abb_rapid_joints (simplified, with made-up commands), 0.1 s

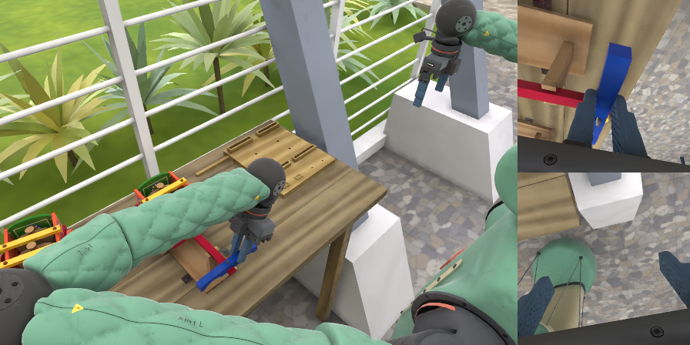R joints 127 86 -96 134 -66 110 -128, 450 -439 301, 0 0 -100, 0 -100 0, 110. L joints 112 46 -112 137 -85 99 -3, 518 209 104, 0 41 -91, -100 0 0, 17. Torso joints 554. Base. Camera 103 526 833, 54 -50 -67, -68 -73 0
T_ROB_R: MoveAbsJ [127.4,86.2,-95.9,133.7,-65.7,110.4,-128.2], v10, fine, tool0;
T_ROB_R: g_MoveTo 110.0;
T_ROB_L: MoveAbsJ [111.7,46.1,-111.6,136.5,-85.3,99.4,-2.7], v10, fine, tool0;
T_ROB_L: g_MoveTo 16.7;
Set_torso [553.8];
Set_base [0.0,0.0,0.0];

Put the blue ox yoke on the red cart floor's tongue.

T_ROB_L: MoveAbsJ [111.6,46.0,-111.7,136.5,-85.4,99.3,-2.7], v10, fine, tool0;
T_ROB_L: g_MoveTo 27.7;
